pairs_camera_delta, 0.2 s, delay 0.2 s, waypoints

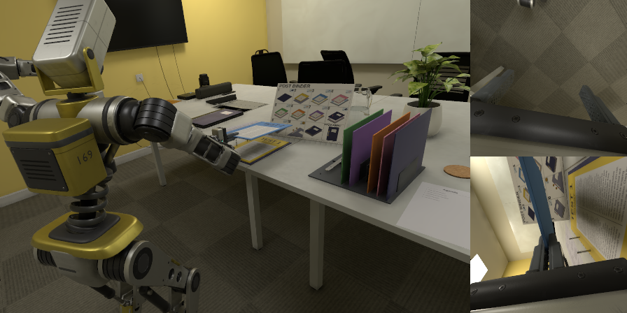R 3 -100 1304, 73 -29 62, 10 94 32, 4. L -583 -151 1168, 10 91 40, -95 -4 32, 110. Base. Camera 548, -10 -91 -40

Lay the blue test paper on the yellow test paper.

R: position x=-10 y=+35 z=+31 rotation rx=+2.3 ry=-1.5 rz=+1.6 grip=-4 | L: position x=+0 y=+0 z=-1 | base forward=+0 left=+0 turn_left=+0.0
